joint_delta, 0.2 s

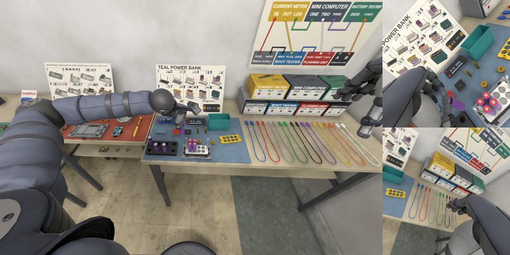R joints 113 53 -69 120 -93 102 -114, 444 -192 440, 0 0 -100, 100 0 0, 96, tips 15 -12 123, 21 106 124, 4 106 125, -13 107 122, -28 104 102. L joints 78 57 -83 118 48 -75 69, 538 225 173, 1 0 -100, -100 -7 -1, 5, tips 18 -32 106, 18 -61 108, 7 -44 64, -10 -41 57, -22 -41 52. Torso joints 760. Base. Camera 125 29 620, 66 24 -71, 34 -94 0

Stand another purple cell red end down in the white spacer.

R499501500501500499500500 L507388499486474385627495t501490495i502510495m500499498r499499499l500499499 B500500500
